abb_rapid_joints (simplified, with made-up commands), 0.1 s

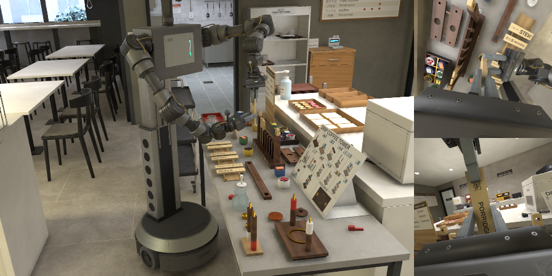R joints 39 -1 -108 53 57 20 -116, 514 162 261, 45 83 33, 88 -48 0, 35. L joints 103 21 -114 102 -69 8 -39, 517 167 338, 0 0 -100, -48 -88 0, 8. Torso joints 929. Base. Camera 1722 -1397 855, -66 66 -35, 71 70 -3
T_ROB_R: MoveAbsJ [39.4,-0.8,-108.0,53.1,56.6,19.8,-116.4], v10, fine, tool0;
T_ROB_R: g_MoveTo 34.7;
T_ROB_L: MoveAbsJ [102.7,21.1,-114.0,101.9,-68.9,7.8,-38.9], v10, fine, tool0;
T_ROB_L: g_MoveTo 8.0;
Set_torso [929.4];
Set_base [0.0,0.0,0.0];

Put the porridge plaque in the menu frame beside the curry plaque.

T_ROB_R: MoveAbsJ [39.4,-0.8,-108.0,53.2,56.6,19.8,-116.4], v10, fine, tool0;
T_ROB_R: g_MoveTo 47.7;
T_ROB_L: MoveAbsJ [102.7,21.2,-113.9,102.0,-68.9,7.8,-39.0], v10, fine, tool0;
T_ROB_L: g_MoveTo 0.0;
Set_base [-0.1,0.0,0.0];
